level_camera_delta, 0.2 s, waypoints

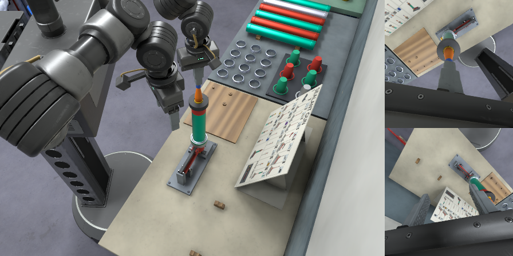R -76 596 470, 0 100 0, -45 0 89, 75. L 2 674 657, 0 100 0, -95 0 -30, 0. Base. Camera 1109, -2 82 58, 100 2 0

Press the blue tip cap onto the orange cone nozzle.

R500500500500500500500 L500513501500500500500 B500500500
